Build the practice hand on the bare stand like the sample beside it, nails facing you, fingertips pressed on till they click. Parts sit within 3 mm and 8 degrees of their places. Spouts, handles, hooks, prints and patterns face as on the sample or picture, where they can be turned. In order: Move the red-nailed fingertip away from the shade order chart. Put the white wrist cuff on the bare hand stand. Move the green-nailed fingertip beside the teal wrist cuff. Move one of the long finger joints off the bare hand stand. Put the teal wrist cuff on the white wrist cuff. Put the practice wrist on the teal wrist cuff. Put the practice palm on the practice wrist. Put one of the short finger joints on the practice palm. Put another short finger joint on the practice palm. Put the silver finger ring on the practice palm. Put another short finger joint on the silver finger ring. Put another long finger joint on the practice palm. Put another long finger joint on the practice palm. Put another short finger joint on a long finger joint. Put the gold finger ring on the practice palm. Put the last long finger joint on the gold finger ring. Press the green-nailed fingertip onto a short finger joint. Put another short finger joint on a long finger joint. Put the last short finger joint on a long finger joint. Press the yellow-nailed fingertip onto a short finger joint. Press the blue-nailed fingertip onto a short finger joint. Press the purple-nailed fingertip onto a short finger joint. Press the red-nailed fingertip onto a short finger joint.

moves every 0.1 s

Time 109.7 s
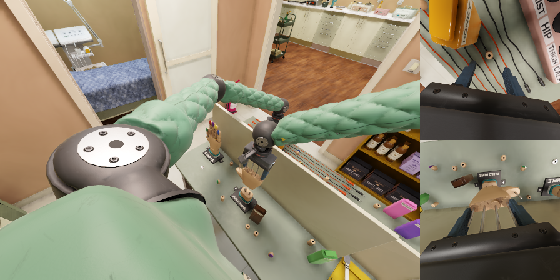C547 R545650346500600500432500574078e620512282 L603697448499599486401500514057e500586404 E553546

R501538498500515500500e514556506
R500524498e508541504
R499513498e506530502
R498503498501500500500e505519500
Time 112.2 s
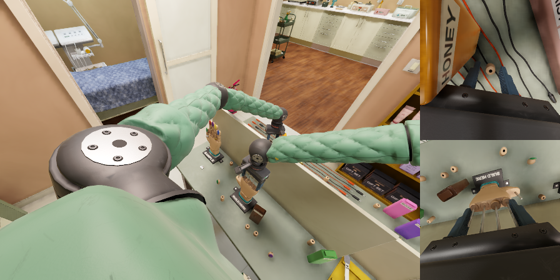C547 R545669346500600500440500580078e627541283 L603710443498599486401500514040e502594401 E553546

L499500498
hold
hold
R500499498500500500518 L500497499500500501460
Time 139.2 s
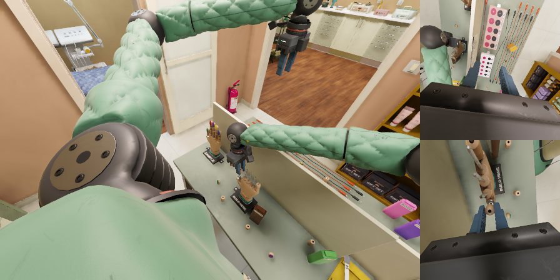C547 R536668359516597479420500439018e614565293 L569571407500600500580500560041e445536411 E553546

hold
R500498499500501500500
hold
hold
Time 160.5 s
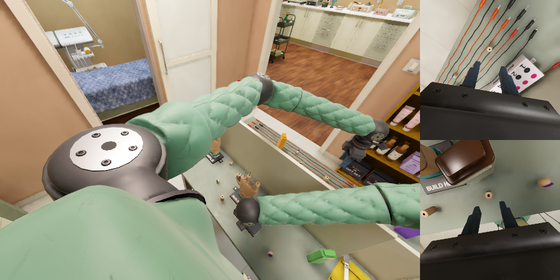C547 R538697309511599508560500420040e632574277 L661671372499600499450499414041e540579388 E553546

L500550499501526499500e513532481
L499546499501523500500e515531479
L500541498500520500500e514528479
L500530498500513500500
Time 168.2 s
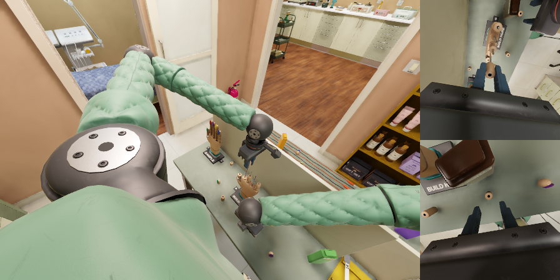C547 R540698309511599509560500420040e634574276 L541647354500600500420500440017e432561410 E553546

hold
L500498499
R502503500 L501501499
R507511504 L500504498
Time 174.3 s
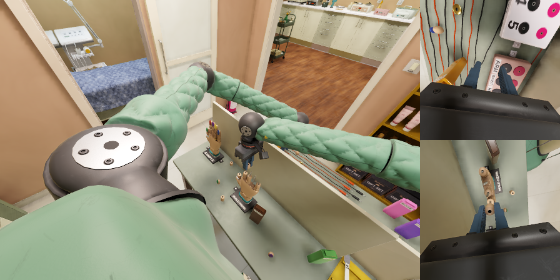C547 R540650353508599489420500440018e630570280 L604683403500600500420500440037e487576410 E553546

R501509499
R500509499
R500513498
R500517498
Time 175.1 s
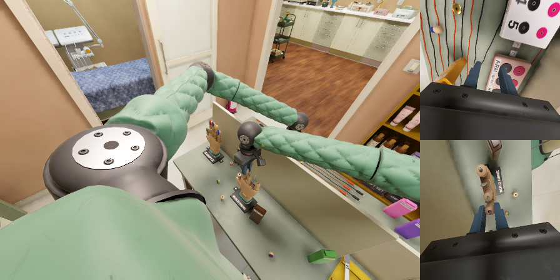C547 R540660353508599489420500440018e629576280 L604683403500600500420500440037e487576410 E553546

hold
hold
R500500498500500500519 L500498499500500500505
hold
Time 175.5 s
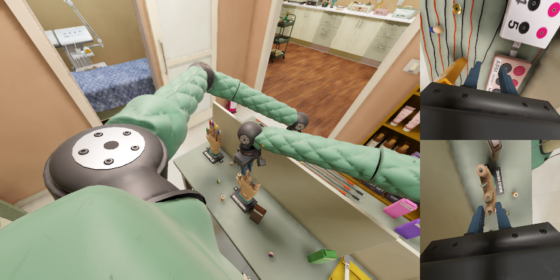C547 R540660353508599489420500440035e629576280 L604683403500600500420500440038e488576410 E553546

hold
hold
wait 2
R499497498
R499489499
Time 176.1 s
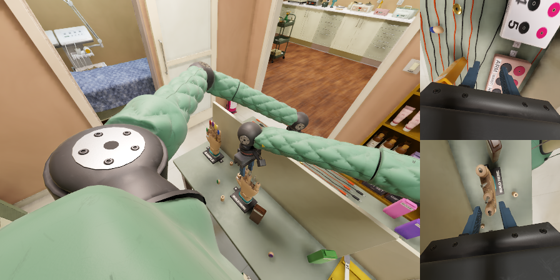C547 R540660353508599489420500440037e629576280 L604683403500600500420500440042e487576410 E553546

R500478499 L501499498
R502464497501500500500 L508498498
R505453494 L518498497
R512449489501500501500 L531498496
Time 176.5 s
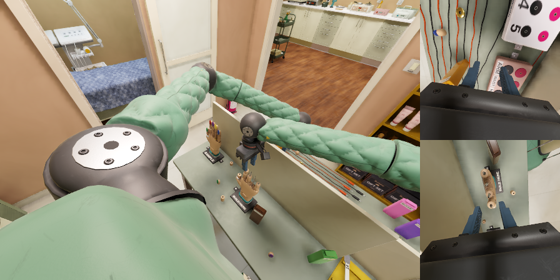C547 R541646352508599490420500440037e632568278 L608683403500600500420500440042e491577409 E553546

R520452483501500501500 L542499496
R530457478502500501500 L550501496e555512482
R536465474 L550506496e556513479
R539471471501500501500 L545517496
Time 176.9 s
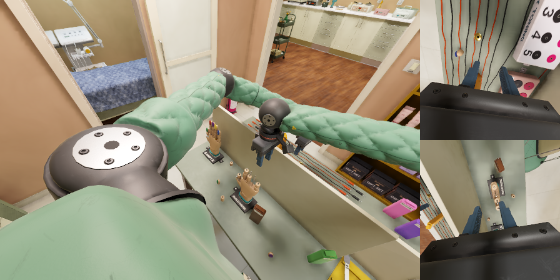C547 R553628344507599492420501440037e643558267 L627684402499600500420499440042e510580403 E553546

R541476468501500502500 L538529497
R542480468 L524537498
R543484467501500501500 L512539499
R542487468 L502531499e520523482
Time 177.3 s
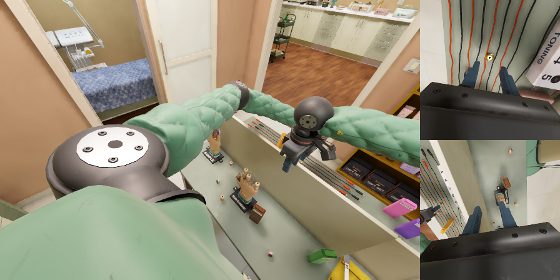C547 R570620332504600494420500440037e656553247 L638699402499600499420499440042e522590395 E553546

R544489466501500501500 L499521499
R545491466502500501500 L499508499
R545493466502500501500e521498442
R545494466501500501500e517498443
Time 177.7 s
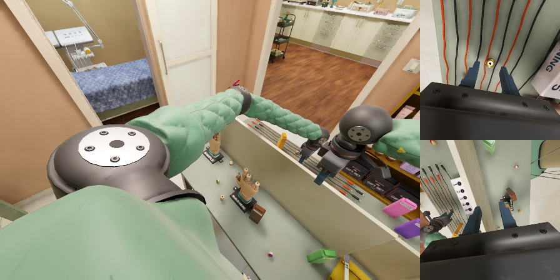C547 R590616318503600497420500440037e667551222 L638705402500600500420500440042e524593393 E553546

R546495466501500501500e515501441
R545497467501500501500e511503443
R544498468501500501500e508503444
R543498468501500501500e505503446
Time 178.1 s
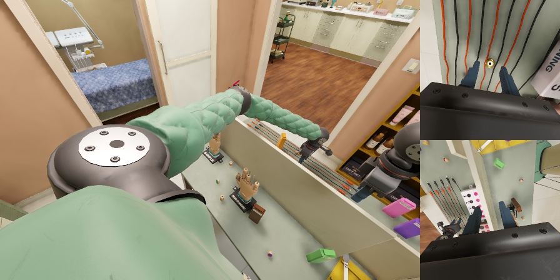C547 R610615304501600499420500440037e672550197 L638705402500600500420500440042e524593394 E553546

R538498471e504504452
R530498477501500500500e501503464
R517499486501500500500
R508499494
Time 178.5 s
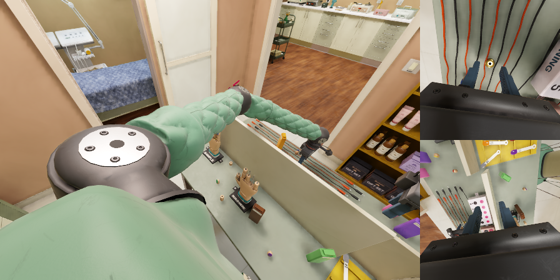C546 R623615295500600500420500440037e672551180 L638705403500600500420500440042e523593394 E553546

hold
hold
hold
hold
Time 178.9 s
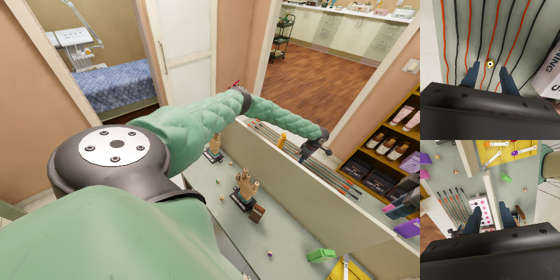C547 R624615295500600500420500440037e673551179 L638706403500600500420500440042e524593394 E553546

hold
R497498499 L498497500
hold
hold
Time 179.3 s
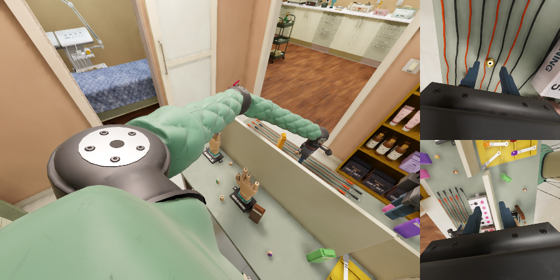C547 R623615295500600500420500440037e673551179 L638705403500600500420500440042e523593394 E553546

hold
L498506500
L498513500
L498516500
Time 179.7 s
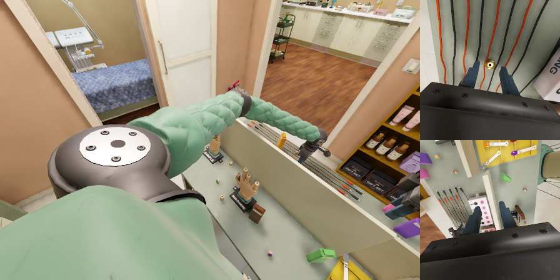C547 R623615295500600500420500440037e673551179 L638709403500600500420500440042e524595393 E553546

L499513499
L499507499
hold
hold
hold
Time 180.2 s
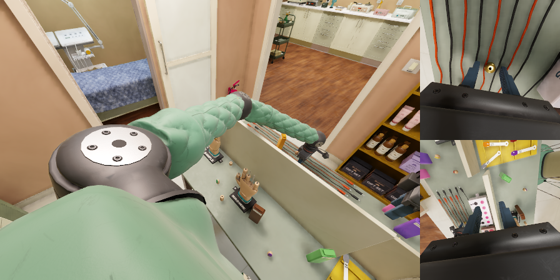C547 R623615295500600500420500440037e673551179 L638712403500600500420500440042e524597392 E553546

L499498499500500500460
L499498499500500500460
L499499499500500500460
L499499500500500500472
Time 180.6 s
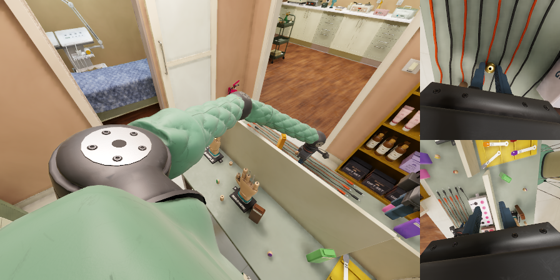C547 R623615295500600500420500440037e673551179 L638712403500600500420500440021e525597392 E553546

hold
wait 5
L499494499
L499485499
L499471499
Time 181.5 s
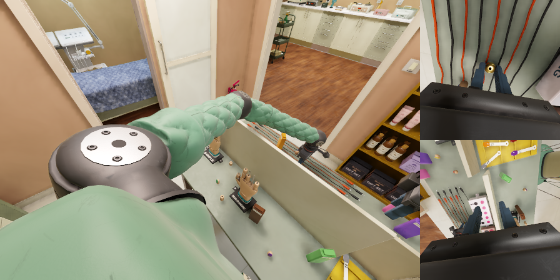C547 R623615295500600500420500440037e673551179 L638710403500600500420500440021e524596393 E553546

R498498500 L498458499e501480507
L496449499
L495443498
L493443496
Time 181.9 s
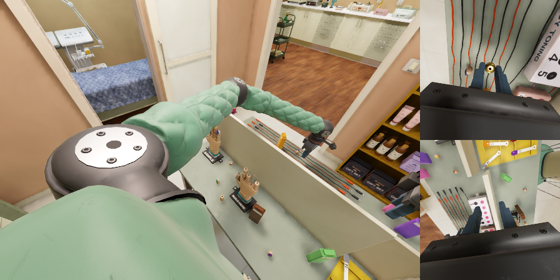C547 R623615295500600500420500440037e673550179 L637690402500600500420500440021e518584399 E553546

L491443494e493476509
L488445492e492475509
L486445491e489474509
L483449489
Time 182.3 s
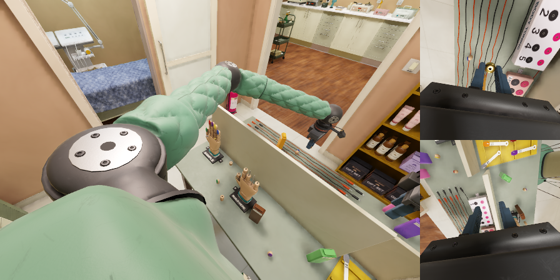C547 R623615295500600500420500440037e673550179 L633669400500600500420500440021e510572405 E553546

L479449487
L475451484
L472453482e480480508
L468459479
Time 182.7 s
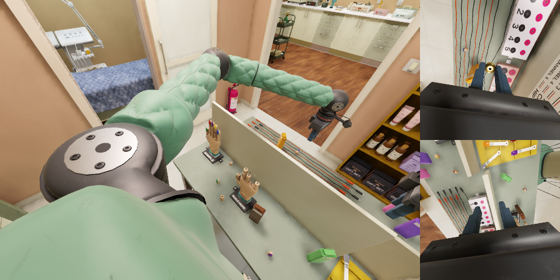C547 R623614295500600500420500440037e673550179 L623646393500600500420500440021e499561410 E553546

L465461477
L462465476
L459470474e475487505
L457474473
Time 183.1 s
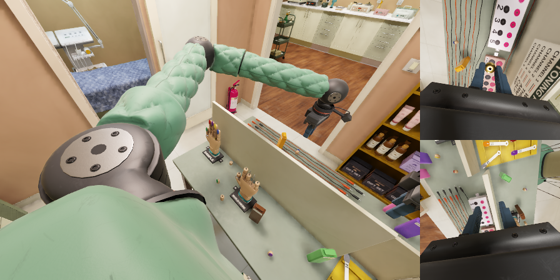C547 R623614295500600500420500440037e673550179 L609633385500600500420500440021e485554414 E553546

L456479472
L454484470
L454486470e473497502
L454490470e474497501
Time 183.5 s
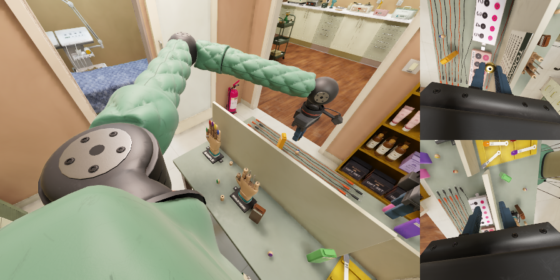C547 R624615295500600500420500440037e673551179 L588624372500600500420500440021e470552415 E553546

L453493469e475499500
L453496468e474501500
L454498469
L453502469
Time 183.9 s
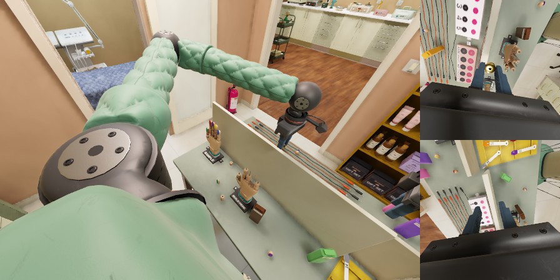C547 R624615295500600500420500440037e674551179 L568623359500600500420500440021e456551415 E553546

L455509470
L459520473
L466531477e487513498
L475540483e495516498
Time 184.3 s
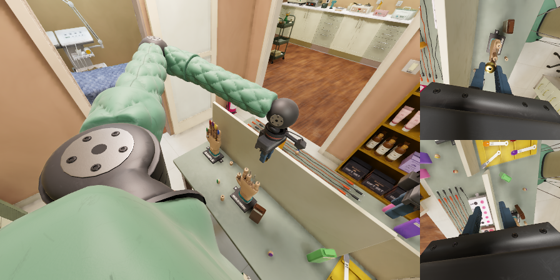C546 R624615295500600500420500440037e674551179 L551631348500600500420500440021e445556414 E553546

L486544490e503518499
L494539494
L498527497
L499515498
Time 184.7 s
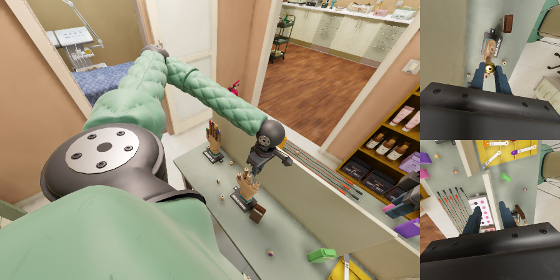C547 R624615295500600500420500440037e674551179 L547648345500600499420499440021e445562413 E553546

L499505498
hold
hold
hold
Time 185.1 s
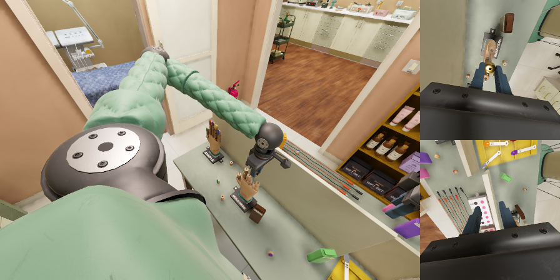C546 R624615295500600500420500440037e674551179 L547649345500600500420500440021e445563413 E553546

hold
L501499499
L502500498
hold
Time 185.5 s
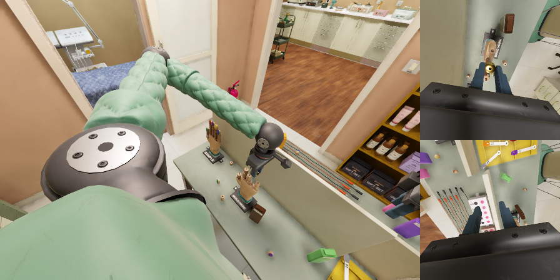C546 R624615295500600500420500440037e674551179 L547649345500600500420500440021e446563413 E553546

hold
hold
L499502499
L498506499
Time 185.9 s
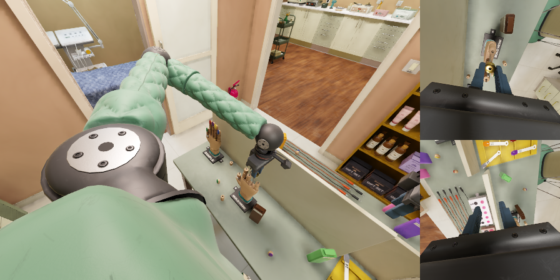C546 R624615295500600500420500440037e674551179 L547650345500600500420500440021e446563413 E553546

L499507499
L499508499
L499513498
L500518498
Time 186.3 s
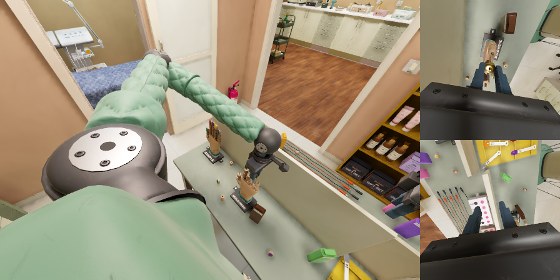C546 R624615295500600500420500440037e674551179 L547656345500600500420500440021e446565413 E553546

L500523498
L500526498e511510500
L500527499e511510500
L499524499e510511499
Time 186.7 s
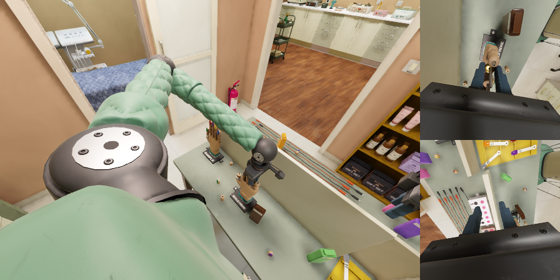C546 R624615295500600500420500440037e674551179 L547668345500600499420499440021e449570413 E553546

L499518499e508508500
L500510498e507506500
L500504498
L499500498501500500500
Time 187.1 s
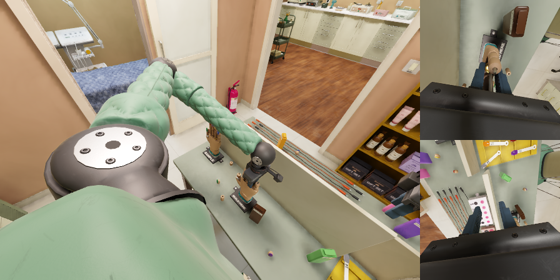C546 R624615295500600500420500440037e674551179 L547672345500600500420500440021e450573413 E553546

L499500499
hold
R500499498500500500503 L500500499500500500519
hold
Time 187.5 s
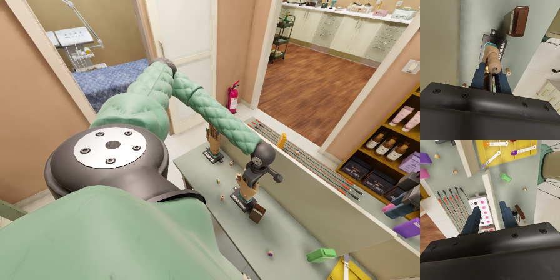C546 R624615295500600500420500440040e674551180 L547672346500600500420500440025e450573413 E553546

hold
hold
hold
hold
L499497498
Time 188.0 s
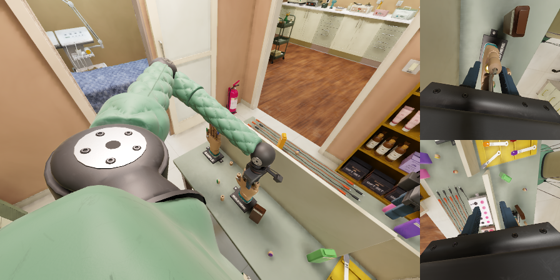C546 R624615295500600500420500440040e674551179 L547672345500600500420500440040e450573413 E553546

R499499499 L499490498
L500481499
L500468499
L500459498
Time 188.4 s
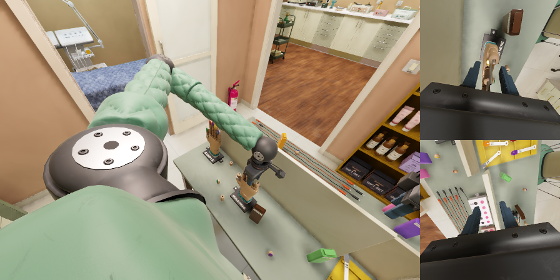C547 R624615295500600500420500440040e674551179 L547662346500600500420500440040e448570413 E553546

L500459498e498483502
L500465498e501483502
L505471498
R499498499 L511472498
